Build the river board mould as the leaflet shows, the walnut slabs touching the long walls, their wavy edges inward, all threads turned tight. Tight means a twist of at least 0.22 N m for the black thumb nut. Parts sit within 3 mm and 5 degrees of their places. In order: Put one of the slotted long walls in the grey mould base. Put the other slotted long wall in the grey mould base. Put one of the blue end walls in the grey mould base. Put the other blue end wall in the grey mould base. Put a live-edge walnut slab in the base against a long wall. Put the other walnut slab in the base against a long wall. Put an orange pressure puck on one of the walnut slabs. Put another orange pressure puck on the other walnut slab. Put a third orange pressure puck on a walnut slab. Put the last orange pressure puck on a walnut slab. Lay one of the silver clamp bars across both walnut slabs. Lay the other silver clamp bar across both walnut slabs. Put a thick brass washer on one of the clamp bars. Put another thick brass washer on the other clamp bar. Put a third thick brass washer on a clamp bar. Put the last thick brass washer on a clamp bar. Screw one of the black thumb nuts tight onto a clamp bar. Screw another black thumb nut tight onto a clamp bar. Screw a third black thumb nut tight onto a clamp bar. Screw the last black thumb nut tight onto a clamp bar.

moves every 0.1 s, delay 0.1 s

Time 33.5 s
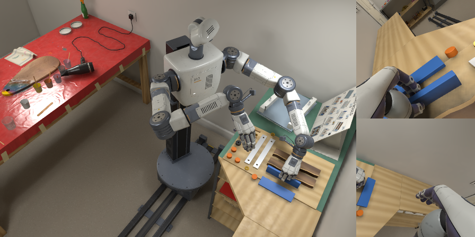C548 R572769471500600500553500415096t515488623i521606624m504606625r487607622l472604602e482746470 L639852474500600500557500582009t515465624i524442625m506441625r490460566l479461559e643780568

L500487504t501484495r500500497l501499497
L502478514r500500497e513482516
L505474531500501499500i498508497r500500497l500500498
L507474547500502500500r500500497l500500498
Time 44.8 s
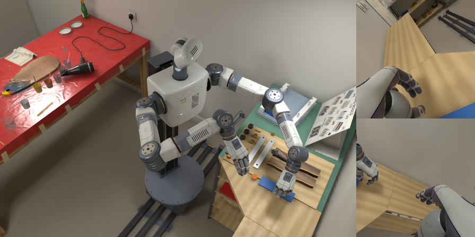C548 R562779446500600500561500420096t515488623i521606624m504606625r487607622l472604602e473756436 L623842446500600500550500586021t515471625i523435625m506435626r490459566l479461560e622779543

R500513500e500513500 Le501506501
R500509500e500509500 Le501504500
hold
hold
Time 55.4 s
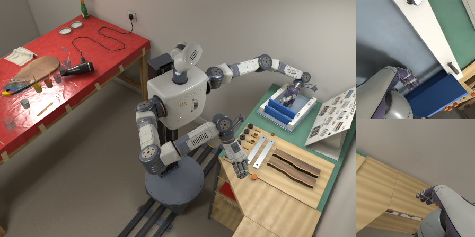C548 R562784446500600500561500420096t515488623i521606624m504606625r487607622l472604602e473762436 L666842594432500427500400501062t515492624i524414625m506416626r490459566l479461559e624785627

Lt500499500i500502500m500499499
L500496501501500499500t500488500i500512500m500511500
L500489500504500497500i500512500m500512500
L498482499508500493500t499489500i499512500m500512500
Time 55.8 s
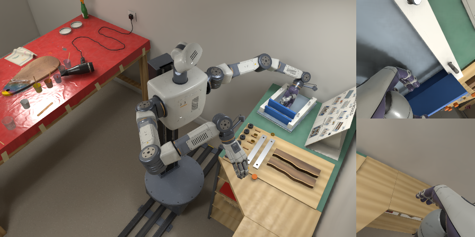C548 R562784446500600500561500420096t515488623i521606624m504606625r487607622l472604602e473762436 L667841595431501427499400499050t515486625i524421625m506421625r490459566l478461559e623784628

L496479497513500487500t500490500i499512500m500511500
L494479495518500482500t500490500i500505500m500505500
L495482494521500480500t500497500i500505500m500505500
L495485494522500479500t500496500
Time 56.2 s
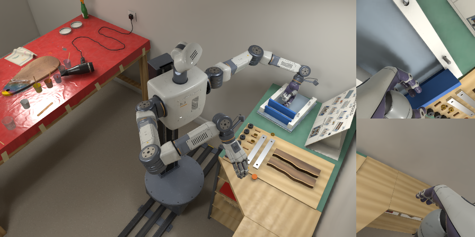C548 R562784446500600500561500420096t515488623i521606624m504606625r487607622l472604602e473762436 L665834593435529430480404479026t515474625i524433625m506433625r490459566l478461559e614781642

L495488494522500479500t500497499i500504499m500503499
L494489494522500479500t500499500i500501500m501500500
L493489493522500479500t500499500
L493489492522500479500
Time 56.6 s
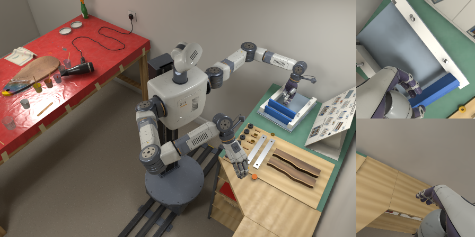C548 R562784446500600500561500420096t515488623i521606624m504606625r487607622l472604602e473762436 L663830591450567446454426451021t515472624i524436625m506435625r490459566l478461559e606781650

L493490492522501480500
L493491492522501480500
L492492492522500480500
L492495492520500481500
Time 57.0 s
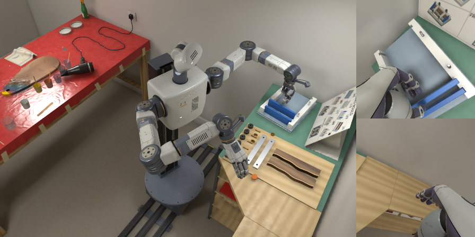C548 R562784446500600500561500420096t515488623i521606624m504606625r487607622l472604602e473762436 L661827589474592472436461433021t515471624i524435626m507435625r490459566l478461559e605779651

L493498492519500482500
L495503494516500485500
L496507496511500490500
L498508498506500495500
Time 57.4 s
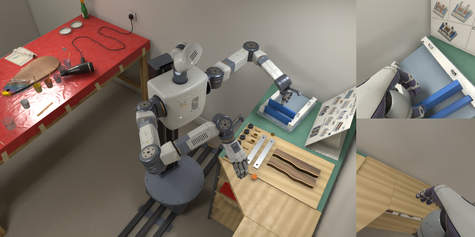C548 R562784446500600500561500420096t515488623i521606624m504606625r487607622l472604602e473762436 L660827587497600496431495427021t515471624i524435626m507435625r490459566l478461559e609778647

L499504500503500498500
hold
hold
L500502500
L500510500
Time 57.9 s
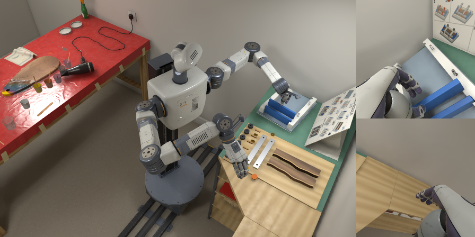C548 R562784446500600500561500420096t515488623i521606624m504606625r487607622l472604602e473762436 L659828587500600500431501427021t515471624i524435626m507435625r490459566l478461559e610778646

L500519500500501501500
L500524500
L500523500
L499515500
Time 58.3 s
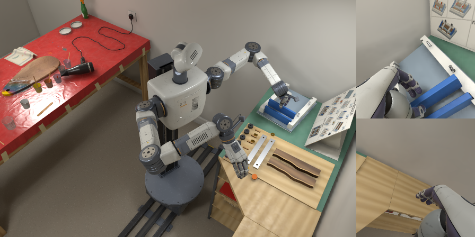C548 R562784446500600500561500420096t515488623i521606624m504606625r487607622l472604602e473762436 L659835587499600500431500428021t515471624i524435626m507435625r490459566l478461559e610778645

hold
hold
hold
Lt500495500i500506500m499505500
hold
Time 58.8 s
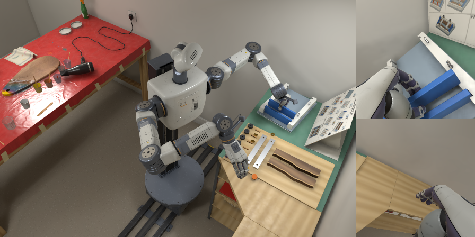C548 R562784446500600500561500420096t515488623i521606624m504606625r487607622l472604602e473762436 L659839587499600500431500428021t515471624i524435626m507435625r490459566l478461559e611778645

Lt500495500i500506500m500505500
Lt500495500i500506500m500505500
Li500501500m500505500
Lt499500500m500505500
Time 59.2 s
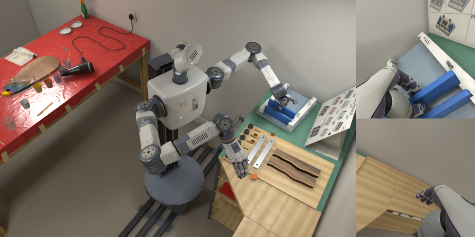C548 R562784446500600500561500420096t515488623i521606624m504606625r487607622l472604602e473762436 L659839587499600500431500428010t515466625i524441626m506441626r490459566l478461559e611778645

Lt500494498i499505499m500502499
Lt501488496i499508498m500504497r500500497l501500498
Lt501483494i499509497m499505496
Lr500500497l501500497
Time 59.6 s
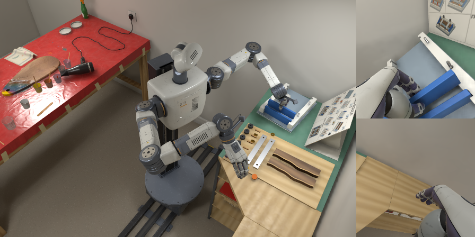C548 R562784446500600500561500420096t515488623i521606624m504606625r487607622l472604602e473762436 L659839587499600500431500428008t515466625i524443626m506442626r490459565l479461559e610778645

L501495500m500506497r500500497
L502485501t502486495l500500498
L509475508m500507497r500500497l500500498
L519466519
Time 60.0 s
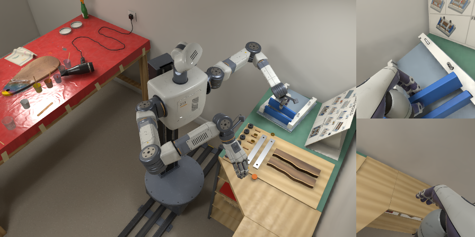C548 R562784446500600500561500420096t515488623i521606624m504606625r487607622l472604602e473762436 L660836588499600500431500428007t515465624i525443626m507442625r490460561l479461556e610778645

L530467532r500499497l500499498e488502513
L539476541
L544488546r500499498l500499498
L546495549
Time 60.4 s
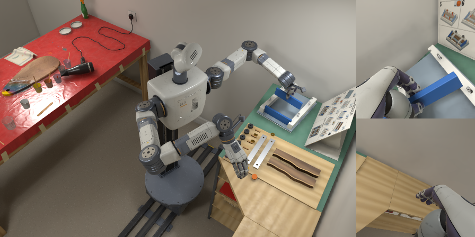C548 R562784446500600500561500420096t515488623i521606624m504606625r487607622l472604602e473762436 L671824599499600500431499428007t515465624i525443626m507442625r490459558l479460553e606778650

L546501549500500499500r499499498l500499498
L546506548
L543514545
L538525539
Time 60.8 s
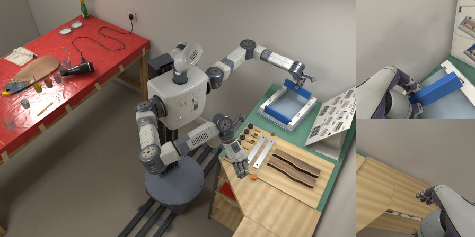C548 R562784446500600500561500420096t515488623i521606624m504606625r487607622l472604602e473762436 L689824619499600500431499428007t515465624i525443626m507442625r490458556l478458551e605777651

L528530528
L516528516
L506519505t503486495i497509496r500499500
L501509501
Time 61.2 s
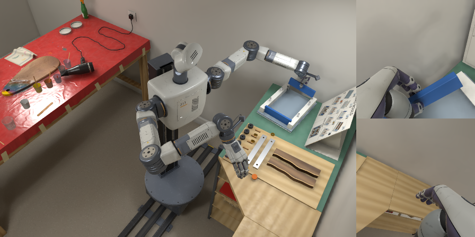C548 R562784446500600500561500420096t515488623i521606624m504606625r487607622l472604602e473762436 L701834632499600500431499428007t515465624i525443626m507442625r490458556l478458551e608777648

hold
hold
hold
L500503501500498499500e500503501
